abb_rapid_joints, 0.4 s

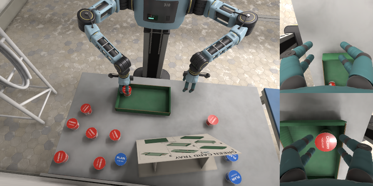R joints 95 38 -111 92 -87 72 53, 503 -167 929, 1 0 -100, -100 -1 -1, 59, tips 19 -37 131, 19 37 131, -19 37 131, -19 -37 131. L joints 103 49 -112 104 -85 76 50, 472 209 973, 0 -1 -100, 100 -3 0, 63, tips 19 40 131, 19 -39 131, -19 -40 131, -19 40 131. Torso joints 745. Base. Camera 1021 -24 1799, -49 -5 -87, -11 99 1
T_ROB_R: MoveAbsJ [95.1,37.7,-111.1,92.4,-87.0,71.6,53.0], vmax, fine, tool0;
T_ROB_R: g_MoveTo 58.7;
T_ROB_R: Set_thumb [18.6,-37.5,131.0];
T_ROB_R: Set_index [18.6,37.4,131.0];
T_ROB_R: Set_middle [-18.6,37.4,131.2];
T_ROB_R: Set_ring [-18.6,-37.4,131.5];
T_ROB_L: MoveAbsJ [102.9,49.4,-112.5,103.9,-84.5,75.6,50.2], vmax, fine, tool0;
T_ROB_L: g_MoveTo 62.7;
T_ROB_L: Set_thumb [18.7,39.6,131.0];
T_ROB_L: Set_index [18.6,-39.3,131.4];
T_ROB_L: Set_middle [-18.6,-39.8,131.3];
T_ROB_L: Set_ring [-18.6,39.5,131.1];
Set_torso [745.5];
Set_base [0.0,0.0,0.0];

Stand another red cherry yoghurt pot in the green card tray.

T_ROB_R: MoveAbsJ [99.3,52.4,-111.4,101.6,-87.2,75.0,52.7], vmax, fine, tool0;
T_ROB_R: g_MoveTo 63.7;
T_ROB_R: Set_thumb [18.6,-40.0,131.0];
T_ROB_R: Set_index [18.6,40.0,131.0];
T_ROB_R: Set_middle [-18.6,40.2,131.2];
T_ROB_R: Set_ring [-18.6,-40.2,131.5];
T_ROB_L: MoveAbsJ [100.7,57.4,-112.5,92.2,-84.6,76.2,25.6], vmax, fine, tool0;
T_ROB_L: g_MoveTo 63.8;
T_ROB_L: Set_thumb [18.7,40.5,130.9];
T_ROB_L: Set_index [18.6,-39.4,131.3];
T_ROB_L: Set_middle [-18.6,-40.4,131.2];
Set_base [-0.1,0.0,0.0];
